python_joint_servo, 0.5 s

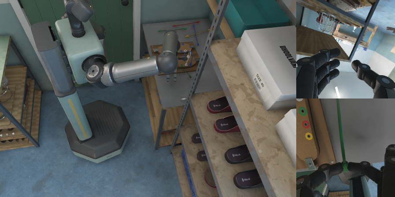R joints 119 31 -122 104 -65 18 -88, 544 -165 896, 5 4 -100, -35 -93 -6, 6, tips 0 -13 130, 23 83 144, 0 10 132, -23 77 145. L joints 36 27 -138 66 -68 43 -126, -81 305 564, -99 -9 -6, 11 -95 -30, 22, tips 0 21 145, 23 -19 147, 0 -19 147, -23 -19 147. Torso joints 639. Base. Camera -56 -980 2089, 26 47 -84, 90 -43 4
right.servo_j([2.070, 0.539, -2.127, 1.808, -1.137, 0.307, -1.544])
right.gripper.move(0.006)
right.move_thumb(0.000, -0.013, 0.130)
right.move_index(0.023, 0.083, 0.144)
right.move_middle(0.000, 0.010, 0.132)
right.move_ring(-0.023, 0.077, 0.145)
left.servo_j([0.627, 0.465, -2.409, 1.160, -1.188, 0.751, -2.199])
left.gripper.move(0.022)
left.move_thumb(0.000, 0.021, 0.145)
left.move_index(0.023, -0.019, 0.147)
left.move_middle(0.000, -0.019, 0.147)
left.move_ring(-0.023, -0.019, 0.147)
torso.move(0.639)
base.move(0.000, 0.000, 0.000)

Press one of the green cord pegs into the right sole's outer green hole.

right.servo_j([2.108, 0.743, -2.114, 2.127, -0.937, -0.435, -1.239])
right.gripper.move(0.000)
right.move_thumb(0.000, 0.001, 0.119)
right.move_index(0.023, 0.087, 0.142)
right.move_middle(0.000, -0.014, 0.114)
left.servo_j([0.627, 0.463, -2.410, 1.157, -1.189, 0.754, -2.200])
left.move_index(0.023, -0.018, 0.147)
left.move_middle(0.000, -0.018, 0.147)
left.move_ring(-0.023, -0.018, 0.147)
